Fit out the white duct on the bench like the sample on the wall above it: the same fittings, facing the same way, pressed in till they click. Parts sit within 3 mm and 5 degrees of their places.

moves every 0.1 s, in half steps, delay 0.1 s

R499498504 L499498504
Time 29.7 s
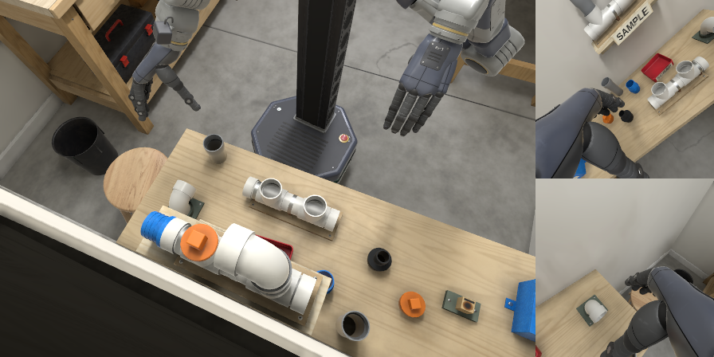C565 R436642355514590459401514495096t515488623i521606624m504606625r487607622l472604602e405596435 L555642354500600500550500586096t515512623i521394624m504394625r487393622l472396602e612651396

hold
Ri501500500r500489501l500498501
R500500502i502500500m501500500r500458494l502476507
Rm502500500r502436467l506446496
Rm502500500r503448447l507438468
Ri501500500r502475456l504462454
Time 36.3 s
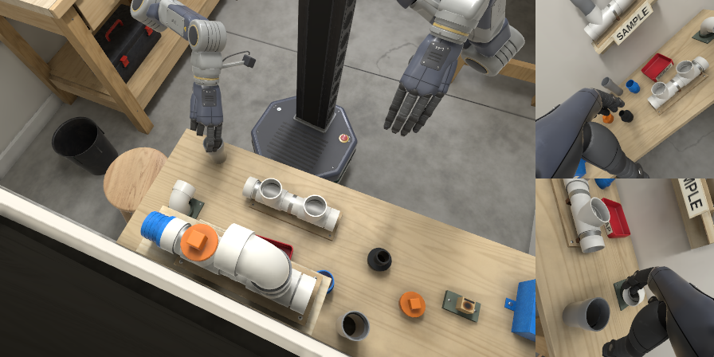C565 R446689369467594492523500403083t515498624i524596626m506597625r490540566l478539560e406662454 L555642354500600500550500586096t515512623i521394624m504394625r487393622l472396602e612651396

R500514502r500499500
R500504502500498500500r500500501
hold
hold
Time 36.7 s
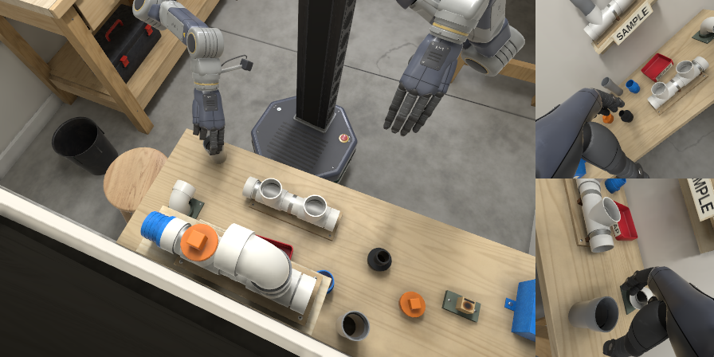C565 R446693369468594491528500404079t515500625i524594626m506594625r490540566l479539560e406663457 L555642354500600500550500586096t515512623i521394624m504394625r487393622l472396602e612651396

R499512504t500504500i500497500m500496500
R501526504t500505500i500496500m500495500
R500534502
R502536502t500503500i500499500r500500499
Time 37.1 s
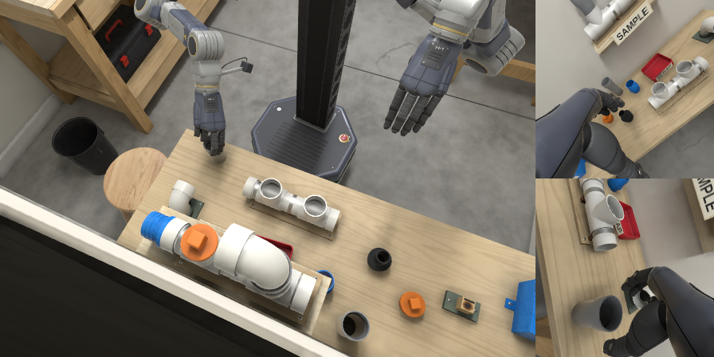C565 R446696370468594491528500404074t515502624i524591626m506591625r490540567l479539560e407665458 L555642354500600500550500586096t515512623i521394624m504394625r487393622l472396602e612651396

R501534504t500515500i500493500m500493499r500500498l500501498
R501526504t500504500i500499500m500498500r500500499l500501500
R500514502t501515499i500492500m500493499r500500498l500500498
Rt500493500i500502500m500503501r500500501l500500501
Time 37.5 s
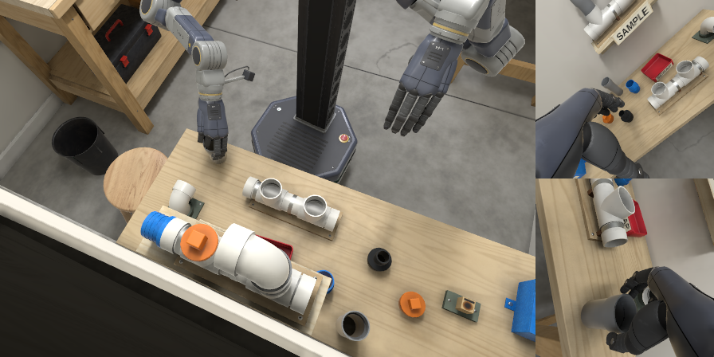C565 R447704370468594491528500404058t515512625i524586626m506585625r490540565l479539559e409668461 L555642354500600500550500586096t515512623i521394624m504394625r487393622l472396602e612651396

Rm500503500
Rt499489500l500500501
Rt500496500
Rt500504500i500497500m500496500
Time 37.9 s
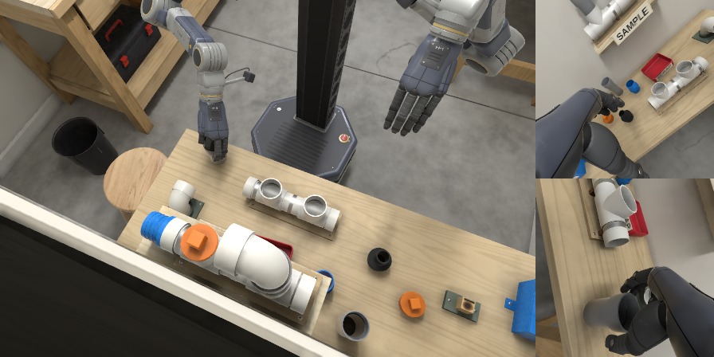C565 R447704370468594491528500404066t515506625i524588626m506588625r490540566l479539559e409668461 L555642354500600500550500586096t515512623i521394624m504394625r487393622l472396602e612651396

R500498500t500511500i500489500m500488500
R500500498498500502500t500511500m500488500
R498500498t500510500i500489500m500490500
Rt500500499i500500499m501500500
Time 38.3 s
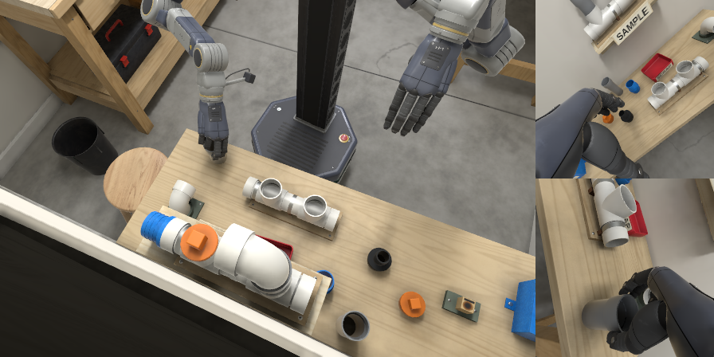C565 R447704369467594491528500404052t515512625i524579626m506579625r490540566l479539559e409668461 L555642354500600500550500586096t515512623i521394624m504394625r487393622l472396602e612651396

Rt501515498i499494499m500494498r500500498l500500499
Rt502531494i499488498m500487496r500500497l500500497
Rt503541489i498481496m499481494l501500497
Rt503539489r500500497
